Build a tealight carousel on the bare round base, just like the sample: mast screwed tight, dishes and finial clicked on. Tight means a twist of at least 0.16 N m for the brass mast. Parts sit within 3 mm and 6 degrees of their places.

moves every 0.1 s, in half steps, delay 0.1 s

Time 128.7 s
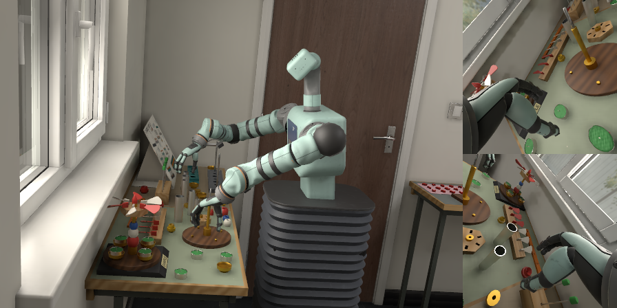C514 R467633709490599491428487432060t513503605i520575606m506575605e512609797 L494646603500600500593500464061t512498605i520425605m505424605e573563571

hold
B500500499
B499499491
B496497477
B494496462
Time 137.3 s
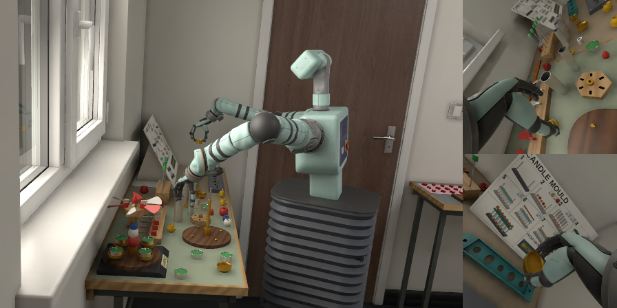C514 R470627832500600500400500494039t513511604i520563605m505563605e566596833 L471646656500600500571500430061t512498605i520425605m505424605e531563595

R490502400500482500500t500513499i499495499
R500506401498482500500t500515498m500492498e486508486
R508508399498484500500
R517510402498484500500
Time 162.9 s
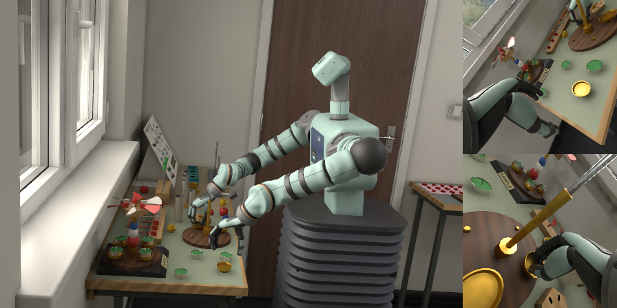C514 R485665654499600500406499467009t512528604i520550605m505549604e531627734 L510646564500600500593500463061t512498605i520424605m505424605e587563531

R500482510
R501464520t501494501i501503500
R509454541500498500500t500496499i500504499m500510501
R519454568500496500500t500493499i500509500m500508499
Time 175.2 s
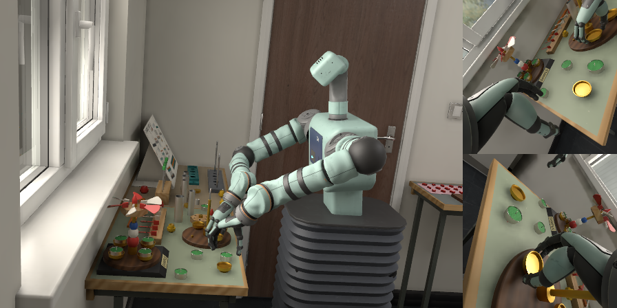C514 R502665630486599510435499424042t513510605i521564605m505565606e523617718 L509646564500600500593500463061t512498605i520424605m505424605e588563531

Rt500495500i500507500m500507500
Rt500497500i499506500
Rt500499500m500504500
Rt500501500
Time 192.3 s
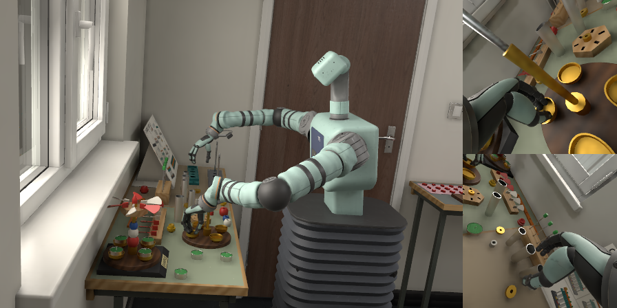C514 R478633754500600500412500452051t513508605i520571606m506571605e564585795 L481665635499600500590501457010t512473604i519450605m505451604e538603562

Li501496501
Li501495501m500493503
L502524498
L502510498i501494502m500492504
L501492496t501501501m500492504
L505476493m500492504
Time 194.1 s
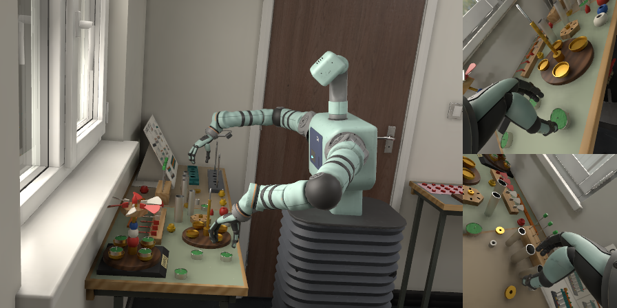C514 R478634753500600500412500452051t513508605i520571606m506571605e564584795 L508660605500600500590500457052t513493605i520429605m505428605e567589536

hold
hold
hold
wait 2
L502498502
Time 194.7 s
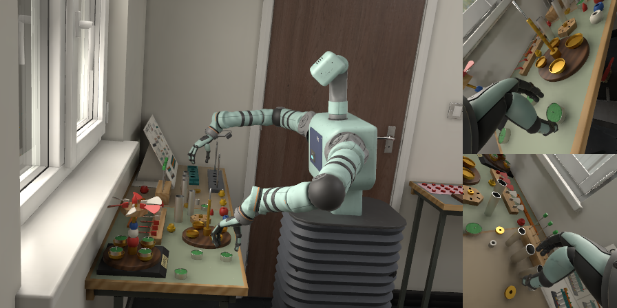C514 R478634753500600500412500452051t513508605i520571606m506571605e564584795 L511662604500600500590500457052t513493605i520429605m505428605e568590535

hold
hold
hold
L500514500
L500530500500500502500t500498500i500503500m500503500
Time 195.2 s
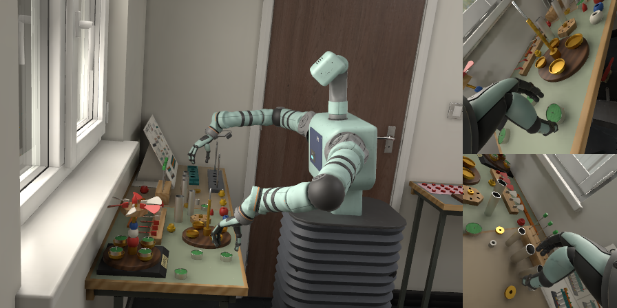C514 R478634753500600500412500452051t513508605i520571606m506571605e564584795 L511662604500600500590500457052t513493605i520429605m505428605e568590535

L502530500t500495500i500505500m500505500
L502526498m500505500e495514505
L502514500t500496500i500505500m500505500
L502502502t500496500i500505500m500505500
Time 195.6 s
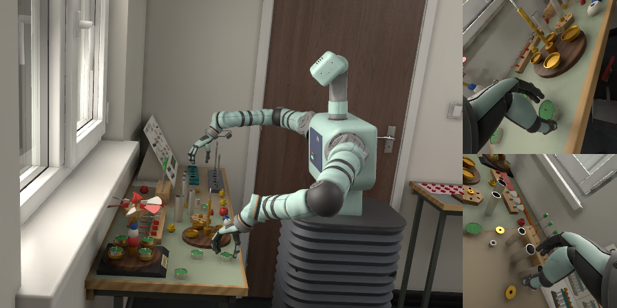C514 R478634753500600500412500452051t513508605i520571606m506571605e564584795 L511669604500600500590500457044t513490605i520433605m505432605e567594536

L502498500t500496500i500505500m500505500
Lt500496500i500505500m500505500
Lt500495500i500505500m500505500
L502494500t500500499i500501500m500505500
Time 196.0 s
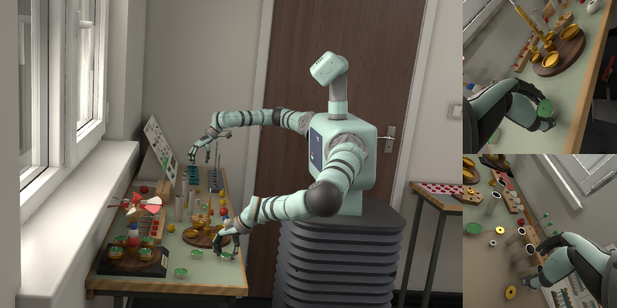C514 R478634753500600500412500452051t513508605i520571606m506571605e564584795 L511669604500600500590500457035t513486605i520439605m505438605e567595536

L502482500t500496499i500501499m500501499
L501468504t500491499i500503499m500502499
L497456521t500490499
L491450542i500504500m500504499
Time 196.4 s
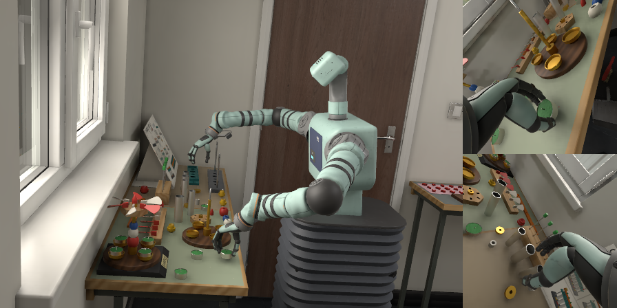C514 R478634753500600500412500452051t513508605i520571606m506571605e564584795 L511667604500600500590500457034t513486604i520440605m505440605e567592536

L478456566t501492499i499505500
L469466582i499505499
L469482582
L475498573
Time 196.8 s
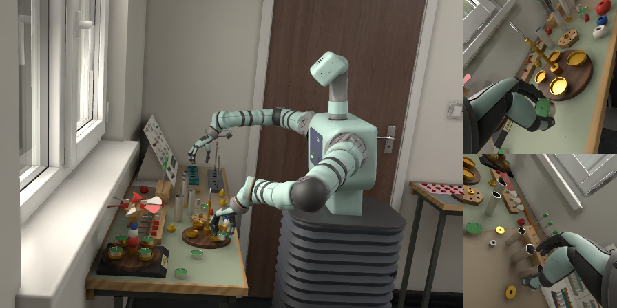C514 R478634753500600500412500452051t513508605i520571606m506571605e564584795 L506657618500600500590500457032t513484605i520440606m505440605e556594542

L486510551
L495514529
L500508512
hold
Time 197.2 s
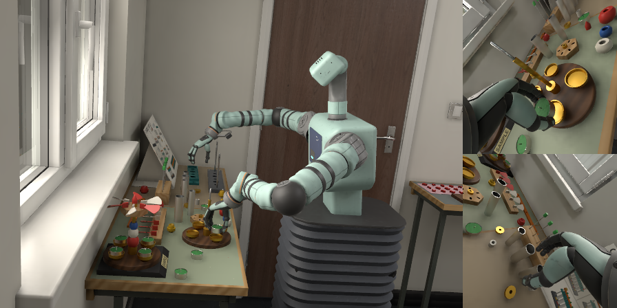C514 R478634754500600500412500452051t513508605i520571606m506571605e564584795 L501659630500600500590500457032t513484605i520440605m505440605e547601551

hold
L502498498
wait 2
L504498499
L506498499
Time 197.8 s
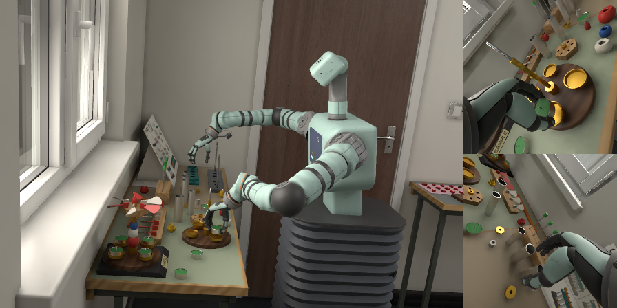C514 R478634753500600500412500452051t513508605i520571606m506571605e564584795 L501660631500600500590500457032t513484605i520440605m505440605e547602551

L508500499
L508500499
L506502499
L504504499e498498500
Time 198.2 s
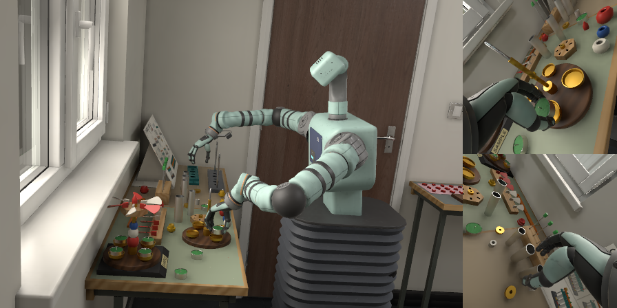C514 R478634753500600500412500452051t513508605i520571606m506571605e564584795 L503660631500600500590500457032t513484605i520440605m505440605e548602551

L504506499
L502508498
L502508498
L502506500
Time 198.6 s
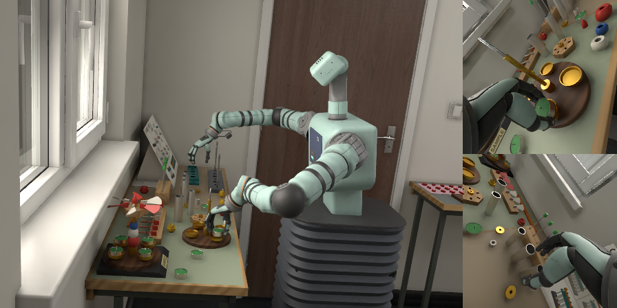C514 R478634753500600500412500452051t513508605i520571606m506571605e564584795 L503662631500600500590500457032t513484605i520440605m505440605e548603551

L502504500
hold
hold
L502502498
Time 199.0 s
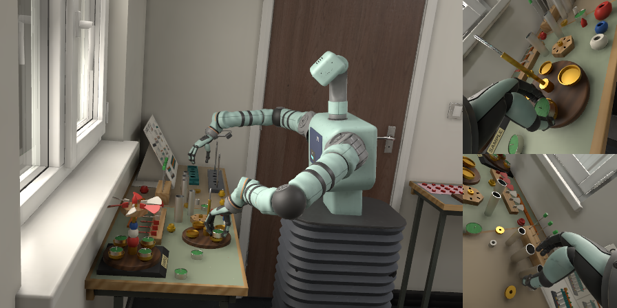C514 R478634753500600500412500452051t513508605i520571606m506571605e564584795 L503663631500600500590500457032t513484605i520440605m505440605e548604551

L502506498
hold
hold
hold
L502498498500500500500
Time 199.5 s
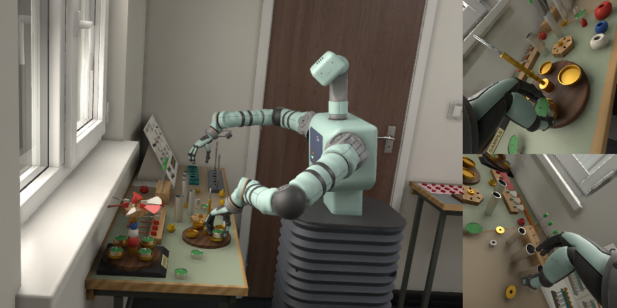C514 R478634754500600500412500452051t513508605i520571606m506571605e564584795 L503663631499600500590501457032t513484605i520440605m505440605e548604551

hold
hold
hold
hold
hold
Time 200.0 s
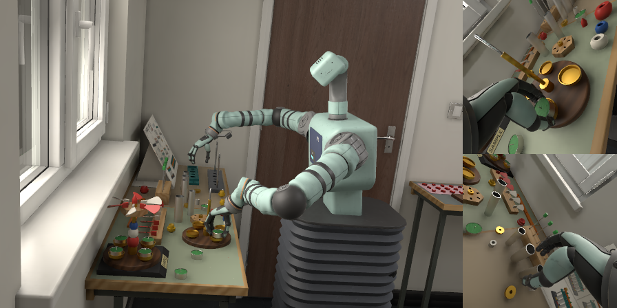C514 R478634753500600500412500452051t513508605i520571606m506571605e564584795 L503663631499600500590501457032t513484605i520440605m505440605e548604551

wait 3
Lt500496500i500502500m500502500
Lt500501500i500501500m500501500
Li500499500m500499500
L502498500t500501500i500498500m500498500
Lt500502500i500497500m500497500
Lt500503500i500496500m500497500
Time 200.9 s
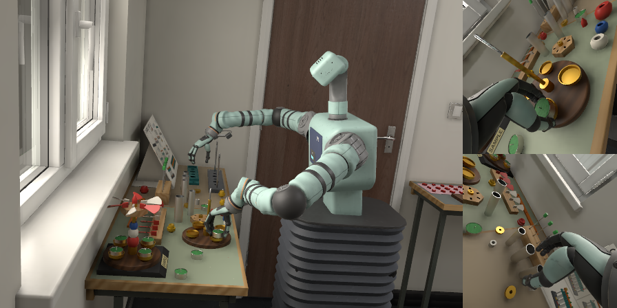C514 R478634753500600500412500452051t513508605i520571606m506571605e564584795 L503663631499600500590501457035t513486605i520440605m505439605e548604551

Lt500505500i500491500m500493500
Lt500503500i500491500m500493500
Li500495500m500492500
Li500499500m500494500
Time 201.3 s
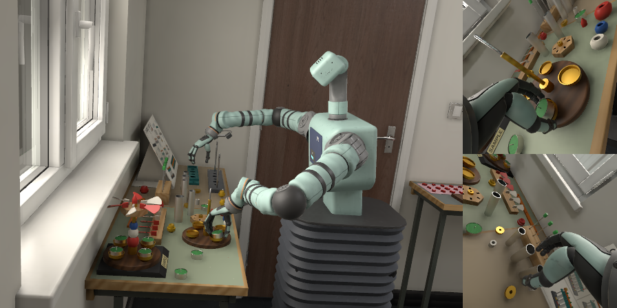C514 R478634753500600500412500452051t513508605i520571606m506571605e564584795 L503663631499600500590501457045t513490605i520432605m505434605e548604551

L502492498i500501500m500499500
L502480498m500501500
L496470488500502500500t500502500i500498500m500499500
L485464470500504500500
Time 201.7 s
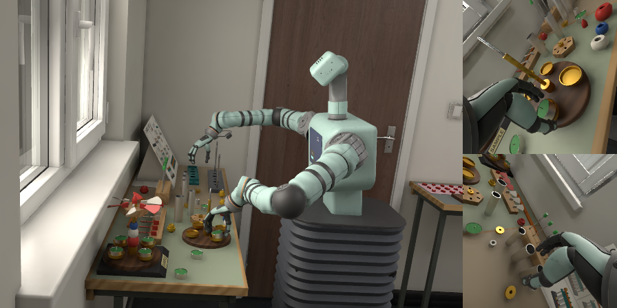C514 R478634753500600500412500452051t513508605i520571606m506571605e564584795 L503662631499600500590501457048t513491605i520431605m505430605e548603551

L475460447500506500500t500502500
L468458430500508500500
L465460419500510500500
L464466415500512498500
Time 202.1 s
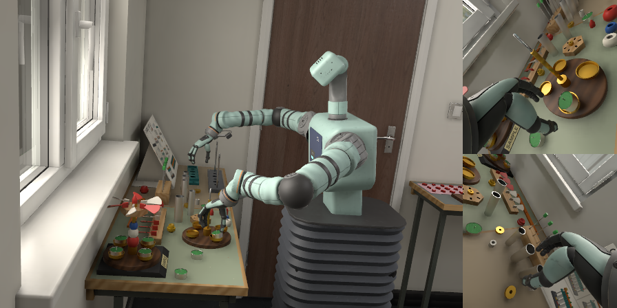C514 R478634753500600500412500452051t513508605i520571606m506571605e564584795 L497654620499600500588500453051t513492605i520429605m505428605e552592544

L465476410500514498500
L469486408500514500500
L469496406500514500500
L469504408500514500500
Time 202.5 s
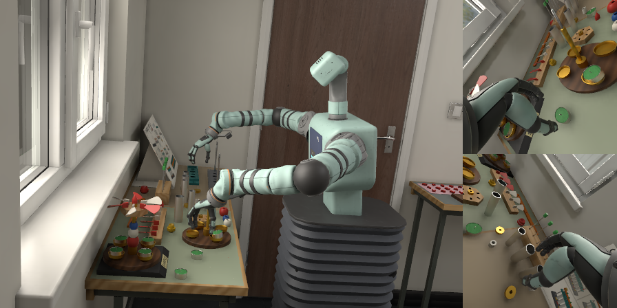C514 R478634753500600500412500452051t513508605i520571606m506571605e564584795 L490649603501600500584500445052t513492605i520429605m505428605e559581538

L469516410500512500500
L470528414500510500500
L471538424498508502500
L476544439498506502500
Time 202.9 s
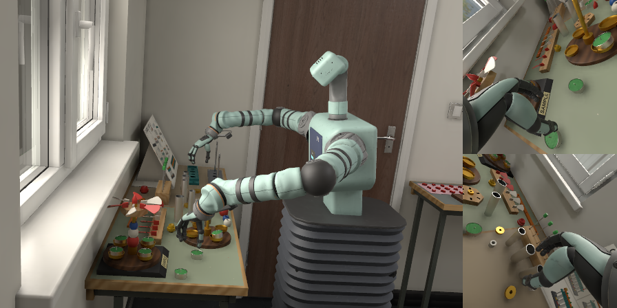C514 R478634753500600500412500452051t513508605i520571606m506571605e564584795 L483651582501600501578500438052t513492605i520429605m505428605e561582537

L483542460498504500500
L493534479
L499520492
L502506498
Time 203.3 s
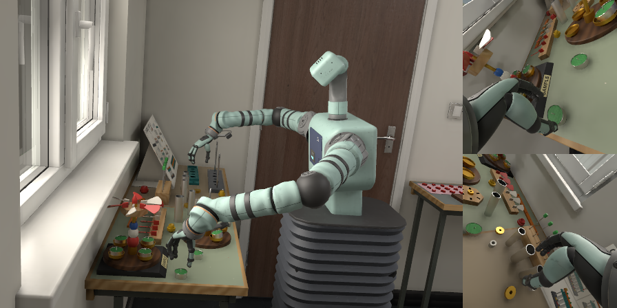C514 R478634753500600500412500452051t513508605i520571606m506571605e564584795 L478661571501600501576500435052t513492605i520429605m505428605e560590539

L502498500
hold
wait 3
L502496502
hold
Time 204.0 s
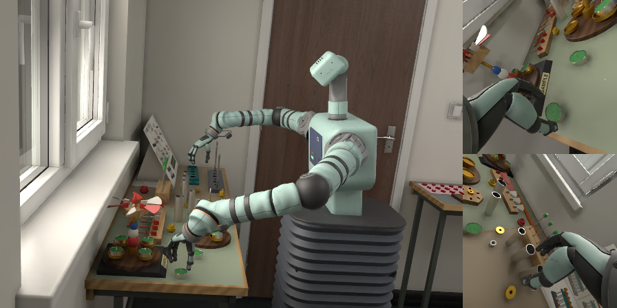C514 R478634753500600500412500452051t513508605i520571606m506571605e564584795 L478663570500600500576500435052t513492605i520429605m505428605e560591539

hold
L502510502
L502524502t500498500i500503500m500503500
L502526502t500496500i500505500m500505500
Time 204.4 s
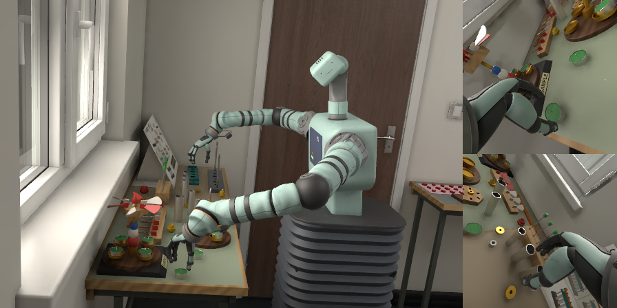C514 R478634753500600500412500452051t513508605i520571606m506571605e564584795 L478664570500600500576500435052t513492605i520429605m505428605e559592539

L504522499i500505500m500505500
L504512499500500502500t500496500i500505500m500505500
Lt500496500i500505500m500505500
Lt500496500i500505500m500505500
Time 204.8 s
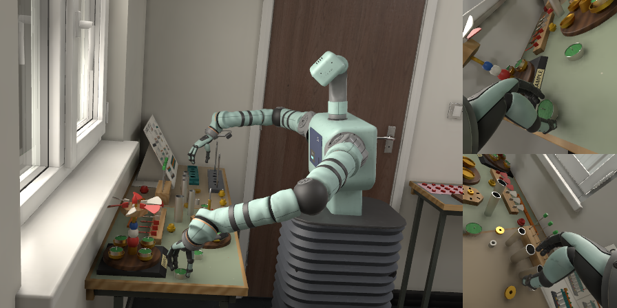C514 R478634753500600500412500452051t513508605i520571606m506571605e564584795 L478669570500600500576500435043t513489605i520434605m505433605e559595540

Lt500496500i500505500m500505500
Lt500496500i500505500m500505500
L500494500t500500499i500505500m500505500
L501484504t500496500i500501500m500501500
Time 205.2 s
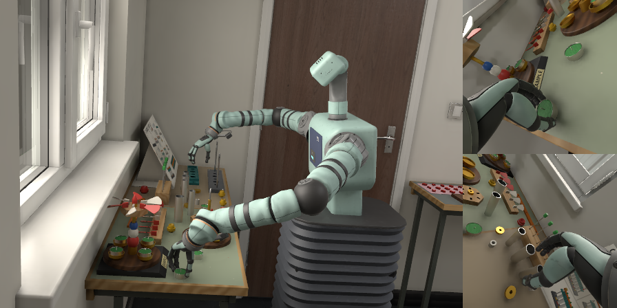C514 R478634753500600500412500452051t513508605i520571606m506571605e564584795 L478669570500600500576500435034t513486605i520439605m505439605e559595540

L504470512t500491499i499501500m500501499
L507456533t501489499m500501499e493466497
L511448555t500489498i499505499m500505499e491458497
L516448574e490462500
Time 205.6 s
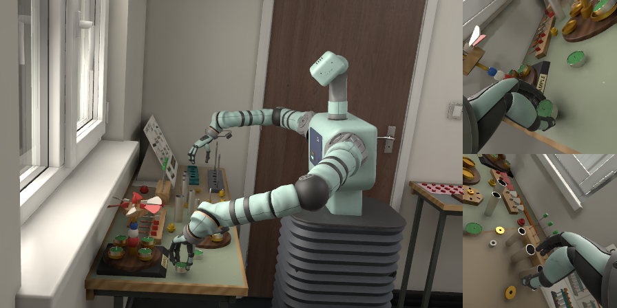C514 R478634753500600500412500452051t513508605i520571606m506571605e564584795 L478664574500600500576500435033t513484605i520439606m505439605e559590539

L521452590t500492499e485466505
L522460596
L520470600
L515480605
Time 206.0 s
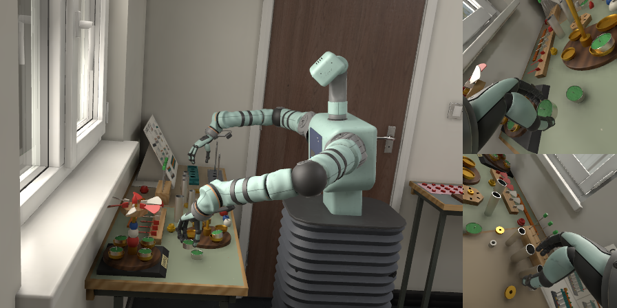C514 R478634753500600500412500452051t513508605i520571606m506571605e564584795 L482654593499600500576500435032t513485605i520440605m505440606e556583540

L511490606
L505500605
L499510604
L493518592t501490498
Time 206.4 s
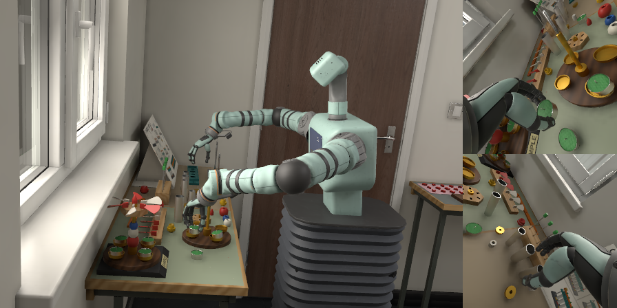C514 R478634753500600500412500452051t513508605i520571606m506571605e564584795 L484652616500600500576500435032t513485605i520440605m505440606e546585547

L490522577
L494524552
L498522527
L499512508
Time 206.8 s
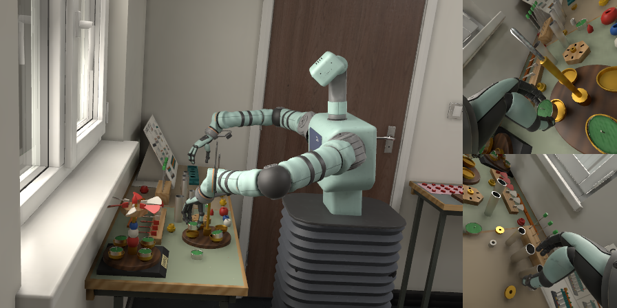C514 R478634754500600500412500452051t513508605i520571606m506571605e564584795 L481657633500600500576500435032t513484605i520440605m505440606e537593558

hold
hold
hold
hold
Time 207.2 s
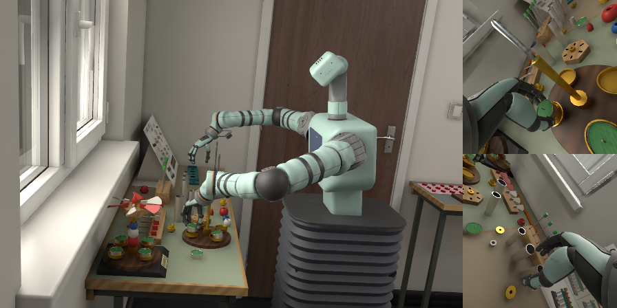C514 R478634754500600500412500452051t513508605i520571606m506571605e565584795 L481659635500600500576500435032t513484604i520440605m505440606e537594559

hold
L504498497
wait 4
L502500500
L504502499
L504506499
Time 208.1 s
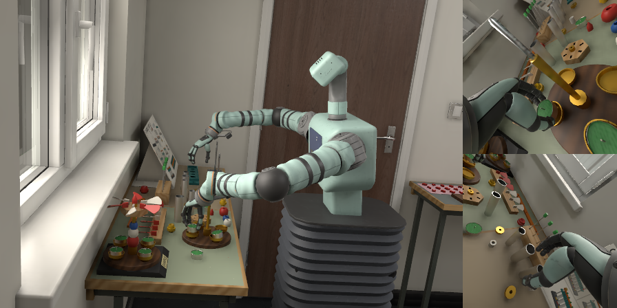C514 R478634753500600500412500452051t513508605i520571606m506571605e564584795 L481660635500600500576500435032t513484604i520440605m505440606e537595559

L502506498
L502506498
L502506500
L502506500
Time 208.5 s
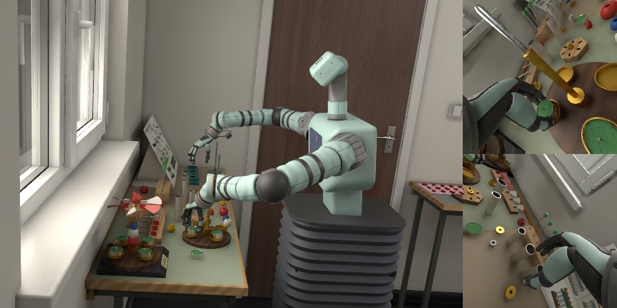C514 R478634753500600500412500452051t513508605i520571606m506571605e564584795 L481662635500600500576500435032t513484604i520440605m505440606e537596559

L502504500
hold
hold
Lt500493499i500503499
Lt500498500i500501500m500501500
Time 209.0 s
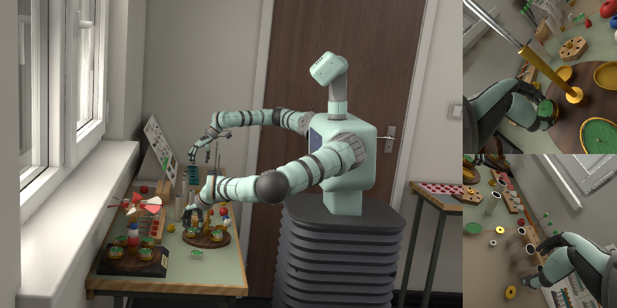C514 R478634753500600500412500452051t513508605i520571606m506571605e564584795 L481663635500600500576500435032t513485604i520440605m505440606e537597560

Lt500501500i500499500m500499500
Lt500501500i500499500m500498500
Lt500502500i500498500m500498500
Lt500502500i500497500m500497500
Lt500505500i500493500m500493500
